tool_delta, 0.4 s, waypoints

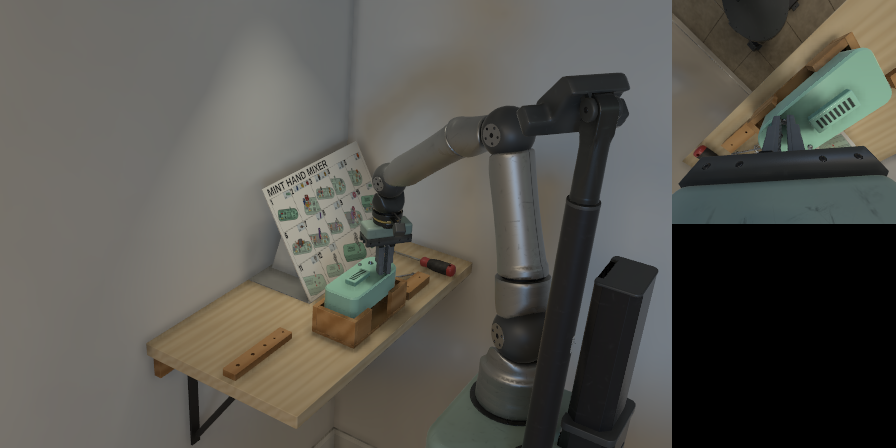R 148 949 1687, 0 100 0, -94 0 -33, 8. Base. Camera 1080, 2 44 90, 100 -4 0

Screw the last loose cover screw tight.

R499499499500500607492 B500500500
